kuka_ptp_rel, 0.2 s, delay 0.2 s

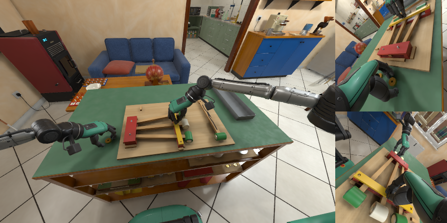R joints 94 50 -99 94 118 -54 -59, 492 -113 65, 1 0 -100, -1 100 0, 0, tips 15 40 125, 23 49 125, 6 50 125, -10 41 61, -22 40 55. L joints 104 75 -122 117 80 -27 -1, 454 217 17, 3 -3 -100, -71 70 -5, 36, tips 15 -21 124, 23 -72 125, 6 -72 125, -10 -40 66, -21 -39 60. Torso joints 232. Base. Head -8 37. Camera 144 -12 486, 70 -11 -70, -14 -99 2

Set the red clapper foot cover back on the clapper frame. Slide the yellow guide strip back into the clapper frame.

R: PTP_REL {A1 -0.75, A2 -0.36, A3 0.06, A4 -0.68, A5 0.07, A6 0.31, A7 -0.51}
L: PTP_REL {A1 -0.04, A2 -0.18, A3 0.06, A4 -0.23, A5 0.31, A6 -0.01, A7 -0.19}
L: GRIP(36.5)
